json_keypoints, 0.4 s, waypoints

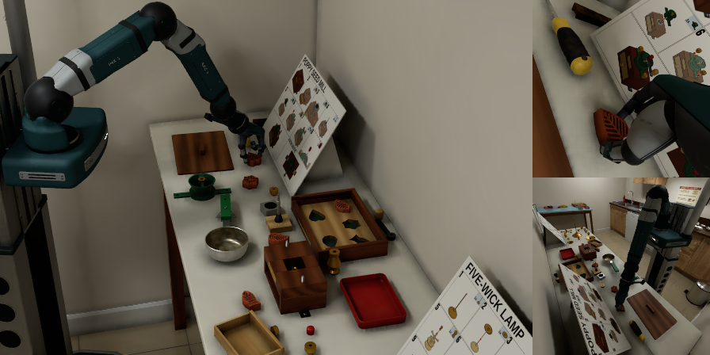R 498 445 25, 3 -2 -100, 68 73 0, 23, tips 15 20 124, 15 74 125, 6 43 69. Base. Camera 755 -1716 1245, -9 85 -51, 100 10 -1
{"arm": {"points": [495.0, 447.6, 145.1, 483.4, 429.4, 25.1, 513.1, 461.0, 25.3], "thumb": [15.2, 20.2, 124.2], "index": [14.9, 73.6, 125.0], "middle": [6.4, 43.3, 69.4]}, "base": [0.0, 0.0, 0.000]}

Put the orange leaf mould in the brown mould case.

{"arm": {"points": [458.6, 460.1, 137.7, 492.1, 432.9, 24.8, 501.6, 459.5, 24.8], "thumb": [15.0, 23.8, 124.5], "index": [15.3, 70.1, 124.4], "middle": [6.4, 43.3, 69.2]}}
